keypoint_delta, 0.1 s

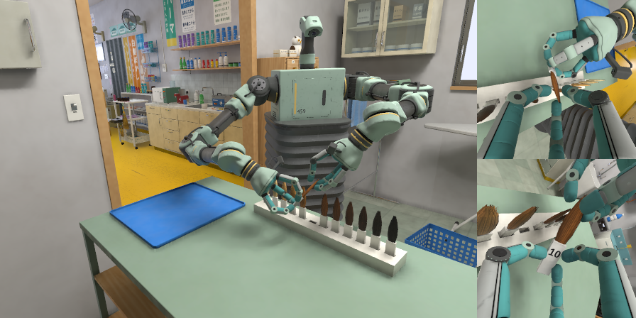R 155 374 761, 78 52 -36, -17 -38 -91, 23, tips 0 -24 132, 14 9 132, -16 10 132. L 215 317 783, -61 77 18, -72 -63 30, 21, tips 0 18 147, 16 -9 147, -16 -10 147. Base. Camera 487, -1 29 96, 100 3 0

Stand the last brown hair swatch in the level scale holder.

R499500500497493486502505514t500507497i500494498m501495498 L482522495504502497489491503t500495500i495503500m505503500 B500500500
